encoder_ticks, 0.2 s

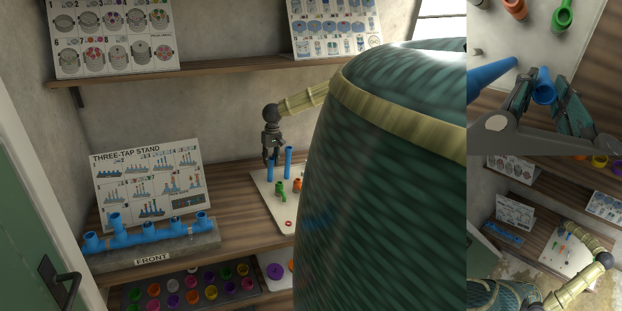R joints 98 40 58 93 -84 -63 60, 792 -230 115, 0 0 -100, 19 98 0, 31. Torso joints 772. Base. Camera -90 328 722, 81 -34 -48, -41 -91 -4
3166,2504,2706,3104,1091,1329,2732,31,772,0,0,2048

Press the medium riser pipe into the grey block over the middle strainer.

3166,2505,2707,3102,1092,1329,2730,0,772,0,0,2048
